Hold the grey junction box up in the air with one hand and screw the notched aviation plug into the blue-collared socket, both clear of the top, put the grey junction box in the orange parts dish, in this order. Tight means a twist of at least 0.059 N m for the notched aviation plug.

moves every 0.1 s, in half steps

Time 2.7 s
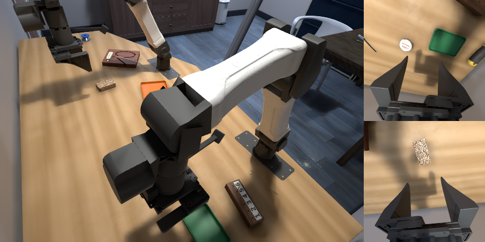C545 R421610422502600501559500419075 L509612302502600502559500419075

R500500500500500500463
R520498490500486500500
R549496473500466502500
R581494458498444504500
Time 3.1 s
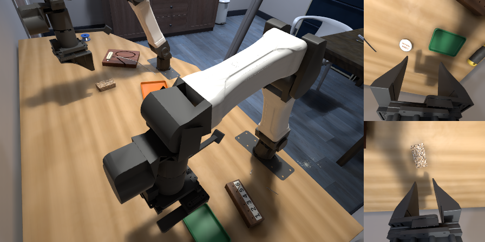C545 R427610419502600502570500429038 L509612303502600502559500419075

R601492450498428506500
R613492456498418506500
R621494470498416506500
R624496483498414504500
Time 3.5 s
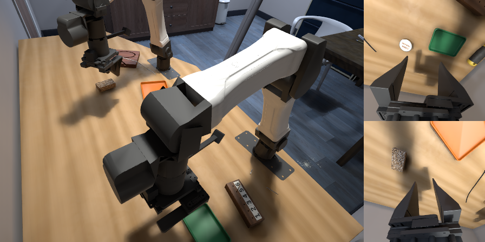C545 R447609410498600500595502470038 L509612302502600502559500419075

R620500494498412506500
R612504504498410506500
R606504516498412506500
R601506526498412506500
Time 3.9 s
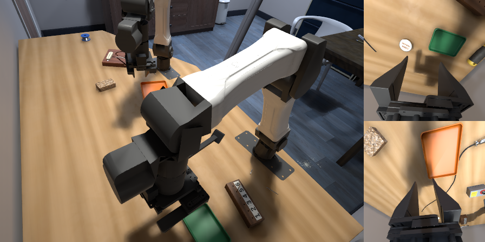C545 R470610410496600496595505530038 L509612303502600502559500419075

R597510536496412506500
R591516542496410506500
R583520546496410506500
R577524550496412506500
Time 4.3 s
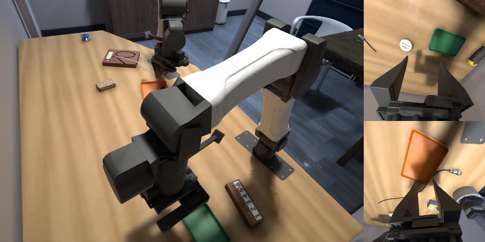C545 R489612417497600491560509579038 L509612302502600502559500419075

R571526553496412506500
R565530553496412506500
R557534553494412506500
R553538549494416506500
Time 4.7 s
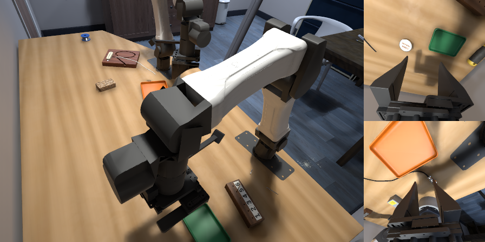C545 R504619428501599486497514599038 L509612302502600502559500419075

R549540541494422504500
R549542529496432504500
R546542519496446502500
R534532509496466502500
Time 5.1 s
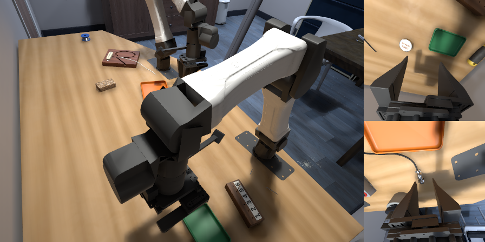C545 R513627433506599484456517588038 L509612302502600502559500419075

R516518504498482502500
R504506502
hold
R500502500500500500500
R504504496498498500500
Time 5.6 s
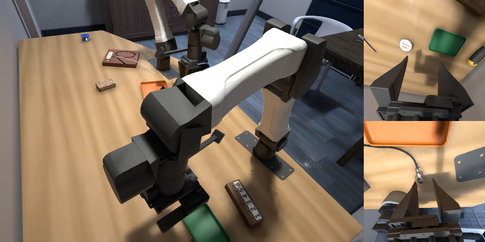C545 R514628434506599484452517586038 L509612302502600502559500419075

R512508492496496498500
R516514490496496498500
R516520490496498498500
R510524492
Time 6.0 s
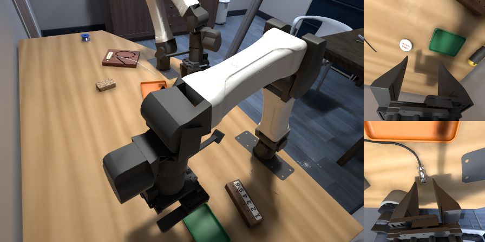C545 R517630432508598482451519585038 L509612302502600502559500419075

R504524496
R500518498500498500500
hold
R500502500
